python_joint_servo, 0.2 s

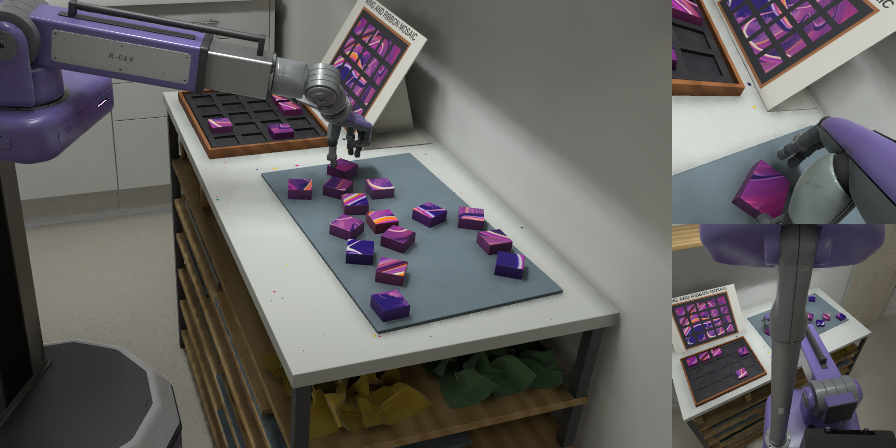R joints -13 82 105 33 -61 -63, 650 237 53, 1 0 -100, 42 91 1, 60, tips 15 10 122, 24 85 123, 6 85 123, -9 31 78, -18 32 70. Torso joints 695. Base. Camera 916 -1380 827, -15 85 -50, 98 20 5
arm.servo_j([-0.223, 1.431, 0.105, 0.575, -1.065, -1.102])
arm.gripper.move(0.060)
arm.move_thumb(0.015, 0.010, 0.122)
arm.move_index(0.024, 0.085, 0.123)
arm.move_middle(0.006, 0.085, 0.123)
arm.move_ring(-0.009, 0.031, 0.078)
arm.move_little(-0.018, 0.032, 0.070)
torso.move(0.695)
base.move(0.000, 0.000, 0.000)

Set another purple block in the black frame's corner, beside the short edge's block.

arm.servo_j([-0.224, 1.406, 0.106, 0.583, -1.047, -1.120])
arm.gripper.move(0.055)
arm.move_thumb(0.015, 0.014, 0.122)
arm.move_middle(0.006, 0.080, 0.123)
arm.move_little(-0.017, 0.032, 0.070)
